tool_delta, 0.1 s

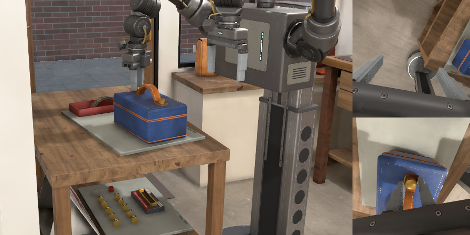R -126 435 1738, 0 100 0, 53 0 84, 27. L 139 295 1354, 0 100 0, -59 0 81, 110. Base. Camera 586, 1 30 95, 100 -2 0

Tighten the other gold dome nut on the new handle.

R500500499500500470500 L500500500
